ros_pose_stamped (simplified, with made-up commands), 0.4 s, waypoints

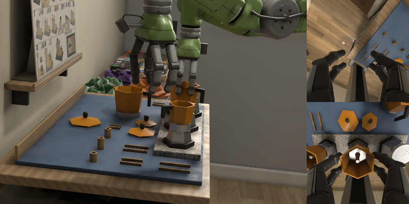R 373 6 989, 0 0 -100, 3 -100 0, 71, tips 19 -45 147, 18 42 146, -18 42 146, -18 -43 147. L 438 400 1085, 0 0 -100, 57 -82 0, 61, tips 18 38 146, 18 -38 147, -18 -38 147, -18 38 147. Base. Camera 343 1446 1329, 8 -96 -26, -99 -10 8
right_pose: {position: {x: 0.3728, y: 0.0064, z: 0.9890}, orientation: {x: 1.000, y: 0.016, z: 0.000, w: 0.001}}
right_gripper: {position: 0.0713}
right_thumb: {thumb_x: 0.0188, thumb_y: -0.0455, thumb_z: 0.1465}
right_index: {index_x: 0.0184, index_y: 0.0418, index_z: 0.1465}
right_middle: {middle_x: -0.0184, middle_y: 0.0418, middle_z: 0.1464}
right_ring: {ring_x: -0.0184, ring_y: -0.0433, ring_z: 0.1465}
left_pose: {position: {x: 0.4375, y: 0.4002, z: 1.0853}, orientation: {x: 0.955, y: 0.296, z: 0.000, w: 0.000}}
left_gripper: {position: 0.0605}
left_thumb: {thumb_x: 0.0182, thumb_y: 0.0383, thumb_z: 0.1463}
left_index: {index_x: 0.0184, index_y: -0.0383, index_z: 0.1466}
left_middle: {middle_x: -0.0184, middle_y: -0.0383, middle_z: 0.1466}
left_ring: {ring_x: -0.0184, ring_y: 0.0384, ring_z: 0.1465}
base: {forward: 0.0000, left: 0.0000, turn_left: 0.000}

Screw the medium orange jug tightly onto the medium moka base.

right_pose: {position: {x: 0.3727, y: 0.0064, z: 0.9877}, orientation: {x: 0.956, y: -0.294, z: -0.001, w: 0.001}}
right_gripper: {position: 0.0513}
right_thumb: {thumb_x: 0.0188, thumb_y: -0.0148, thumb_z: 0.1405}
right_index: {index_x: 0.0184, index_y: -0.0013, index_z: 0.1333}
right_middle: {middle_x: -0.0184, middle_y: -0.0021, middle_z: 0.1332}
right_ring: {ring_x: -0.0184, ring_y: 0.0016, ring_z: 0.1334}
left_thumb: {thumb_x: 0.0181, thumb_y: 0.0381, thumb_z: 0.1462}
left_index: {index_x: 0.0184, index_y: -0.0389, index_z: 0.1466}
left_middle: {middle_x: -0.0184, middle_y: -0.0387, middle_z: 0.1463}
left_ring: {ring_x: -0.0184, ring_y: 0.0381, ring_z: 0.1465}
base: {forward: 0.0000, left: -0.0001, turn_left: 0.000}
